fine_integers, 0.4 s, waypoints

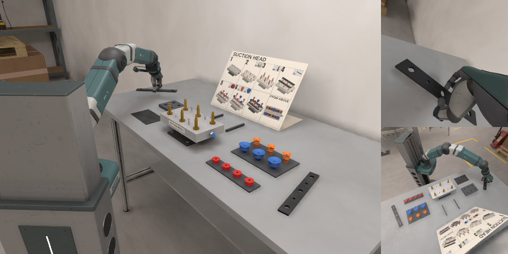R 800 -134 44, 0 0 -100, 98 -20 0, 15, tips 18 26 107, 17 67 108, 6 44 63. Base. Camera -639 -385 511, 90 4 -43, 4 -100 -1
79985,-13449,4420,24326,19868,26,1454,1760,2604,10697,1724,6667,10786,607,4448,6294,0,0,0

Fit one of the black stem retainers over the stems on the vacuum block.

78978,-13797,6586,24418,19765,13,25,1795,4023,10114,1940,5305,10118,607,4450,6284,23,-5,0
